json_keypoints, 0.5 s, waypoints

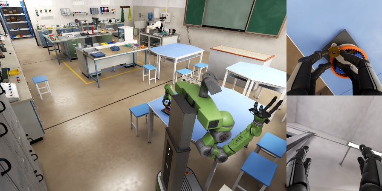R 325 -238 694, -9 -8 99, -99 -8 -9, 126, tips 18 -74 147, 18 74 147, -18 74 147, -18 -74 147. L 38 697 90, 0 -1 -100, 97 -26 0, 26, tips 19 20 147, 18 -22 147, -18 -14 145, -18 15 145. Base. Camera -598 -882 1233, 18 84 -51, 98 -20 0
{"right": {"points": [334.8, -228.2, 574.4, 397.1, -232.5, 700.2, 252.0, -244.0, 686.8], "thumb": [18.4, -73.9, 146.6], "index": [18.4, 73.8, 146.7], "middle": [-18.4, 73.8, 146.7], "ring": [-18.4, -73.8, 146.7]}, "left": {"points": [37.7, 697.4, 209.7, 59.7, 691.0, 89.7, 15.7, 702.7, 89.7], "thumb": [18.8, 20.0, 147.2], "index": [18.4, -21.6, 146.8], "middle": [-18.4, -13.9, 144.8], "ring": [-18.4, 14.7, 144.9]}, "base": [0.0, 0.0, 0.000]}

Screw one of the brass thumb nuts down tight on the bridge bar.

{"right": {"points": [334.8, -228.4, 574.4, 397.1, -232.8, 700.2, 252.1, -244.3, 686.8], "thumb": [18.4, -73.8, 146.7], "index": [18.4, 73.6, 146.7], "middle": [-18.4, 73.6, 146.7], "ring": [-18.4, -73.6, 146.7]}, "left": {"points": [42.2, 700.8, 209.7, 69.5, 702.0, 89.7, 15.4, 697.9, 89.7], "thumb": [18.7, 25.6, 147.0], "index": [18.4, -26.8, 146.5], "middle": [-18.4, -17.4, 144.4], "ring": [-18.4, 17.9, 144.5]}, "base": [-0.3, 0.2, 0.000]}
